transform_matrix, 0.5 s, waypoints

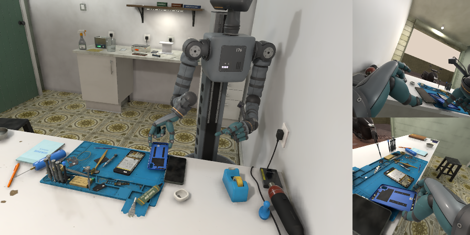R 388 -369 38, 45 -11 -88, -22 -98 1, 42, tips 15 9 124, 15 87 125, 6 44 64, -9 41 57, -21 40 52. L 425 -126 101, 21 -96 -20, -83 -6 -56, 56, tips 15 2 124, 15 -95 125, 6 -43 75, -10 -40 66, -22 -39 60. Camera 1206 -467 558, -88 17 -43, 16 99 5
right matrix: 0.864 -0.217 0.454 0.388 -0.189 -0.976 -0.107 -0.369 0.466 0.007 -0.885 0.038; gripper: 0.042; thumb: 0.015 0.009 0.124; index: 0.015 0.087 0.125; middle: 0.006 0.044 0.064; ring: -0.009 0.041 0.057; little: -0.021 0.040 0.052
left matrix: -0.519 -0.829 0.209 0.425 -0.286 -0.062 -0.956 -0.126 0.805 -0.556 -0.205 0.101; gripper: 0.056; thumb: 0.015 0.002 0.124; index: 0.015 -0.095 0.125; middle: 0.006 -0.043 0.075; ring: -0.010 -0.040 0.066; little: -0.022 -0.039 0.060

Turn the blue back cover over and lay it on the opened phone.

right matrix: 0.913 0.115 0.391 0.394 0.094 -0.993 0.073 -0.364 0.397 -0.030 -0.917 0.083; gripper: 0.027; thumb: 0.016 0.028 0.122; index: 0.017 0.067 0.123; middle: 0.006 0.044 0.063; ring: -0.010 0.042 0.056; little: -0.022 0.042 0.051
left thumb: 0.015 0.001 0.124; little: -0.021 -0.039 0.060
